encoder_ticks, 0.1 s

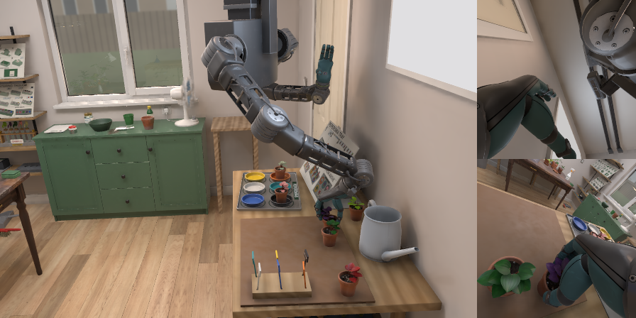R joints 49 18 -80 48 82 -93 -149, 446 -183 972, 0 0 -100, -100 3 0, 49, tips 15 12 124, 21 74 125, 4 77 126, -12 73 122. L joints -48 16 16 138 -2 71 77, 234 227 1481, 34 -84 42, -1 -45 -89, 96, tips 15 12 123, 21 -106 124, 4 -106 125, -13 -107 122. Torso joints 676. Base. Camera 893 -1374 1688, -54 77 -36, 83 56 -4
2606,2253,1134,2599,2986,989,352,49,15,12,124,21,74,125,4,77,126,-12,73,122,1498,2229,2231,3621,2026,2860,2927,96,15,12,123,21,-106,124,4,-106,125,-13,-107,122,676,0,0,2048

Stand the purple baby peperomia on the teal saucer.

2610,2279,1143,2652,2992,975,385,34,15,26,123,21,67,124,5,70,124,-12,72,122,1498,2229,2230,3621,2025,2860,2926,96,15,12,123,21,-106,124,4,-106,125,-13,-107,122,676,0,0,2048
